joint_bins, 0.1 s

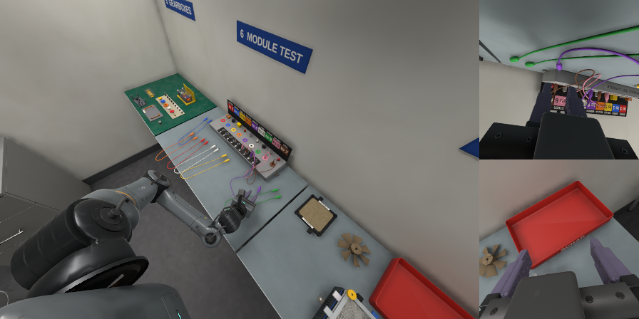R joints -6 -3 20 133 16 -78 -13, 453 -432 225, 68 -30 -67, -41 -91 0, 94. L joints 17 44 -81 111 76 -53 -151, 449 251 66, 83 24 -51, -28 96 -1, 25. Torso joints 476. Base. Head 50 55. Camera 206 55 799, 37 44 -82, 77 -64 0

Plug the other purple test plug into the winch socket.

128 127 129 128 128 128 127 255 127 127 127 127 130 131 127 67 128 128 128 128 128 128
